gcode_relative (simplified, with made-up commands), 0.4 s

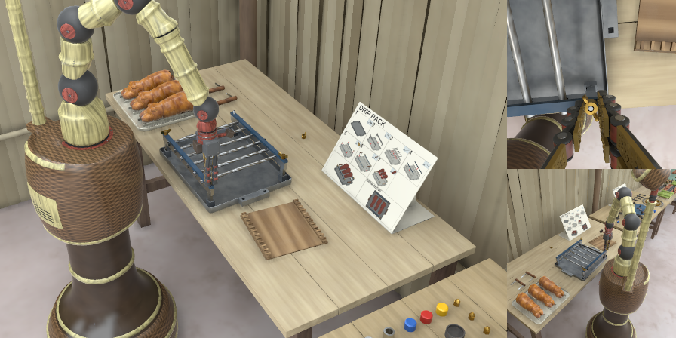R 232 -394 130, 0 1 -100, -38 -92 -1, 17. Base. Camera -1038 -1673 1462, 62 53 -58, 65 -76 0

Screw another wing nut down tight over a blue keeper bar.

G91 G1 X0.0 Y0.0 Z0.0 A-0.3 B0.1 C-2.4 S8.2
